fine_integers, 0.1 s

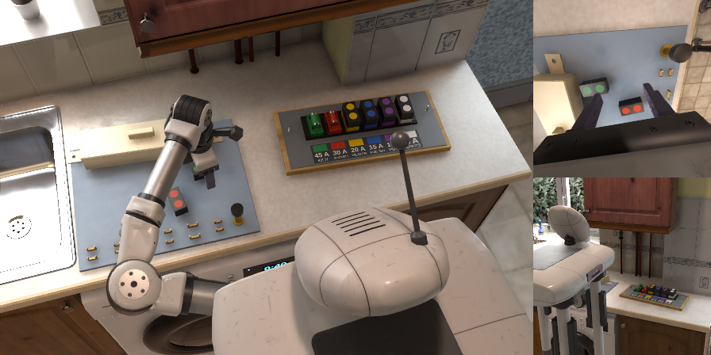R 658 140 106, 1 -1 -100, -100 -10 -1, 70. Base. Camera -58 200 1252, 49 -14 -86, -30 -95 -1
65773,14000,10564,23237,-21119,162,7007,0,0,0

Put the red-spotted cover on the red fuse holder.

64798,19186,10464,23421,-20915,162,7007,5,0,1
